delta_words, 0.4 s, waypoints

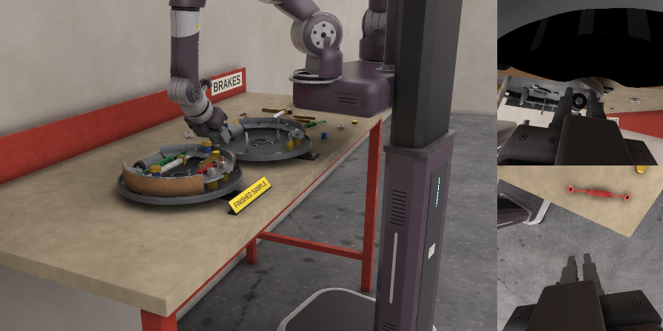R 535 259 1802, 0 100 1, -12 -1 99, 14. L -86 370 1321, 32 71 63, -89 -1 45, 26. Base. Camera 1269, -1 32 95, 100 2 0

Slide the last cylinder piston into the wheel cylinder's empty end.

L right 3 away 5 tipaway 0 close 26 B500500500
